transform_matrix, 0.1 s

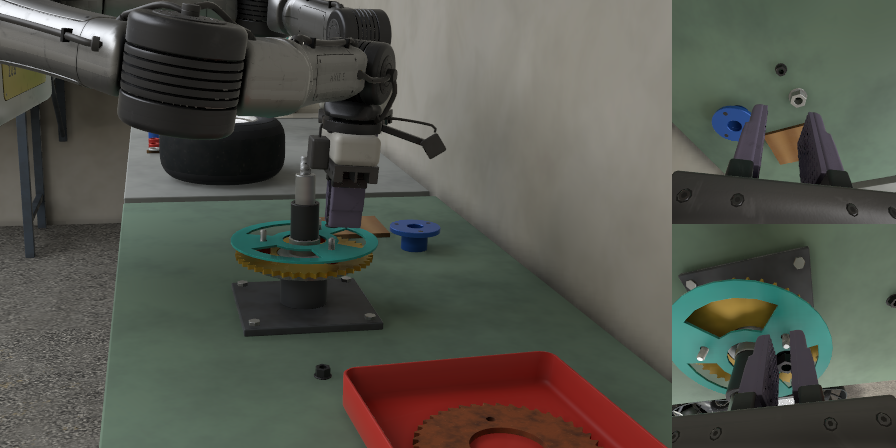R 503 -179 136, -7 -1 -100, 13 -99 0, 14. L 534 45 162, 0 0 -100, -93 38 0, 30. Base. Camera 419 -1238 418, 7 96 -27, 100 -6 3
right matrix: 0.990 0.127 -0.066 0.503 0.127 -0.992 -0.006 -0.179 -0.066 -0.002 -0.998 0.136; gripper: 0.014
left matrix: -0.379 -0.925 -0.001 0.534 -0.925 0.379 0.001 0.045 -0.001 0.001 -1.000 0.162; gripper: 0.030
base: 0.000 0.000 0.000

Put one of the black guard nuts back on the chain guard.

right matrix: 0.990 0.127 -0.066 0.503 0.127 -0.992 -0.006 -0.179 -0.066 -0.002 -0.998 0.130; gripper: 0.007
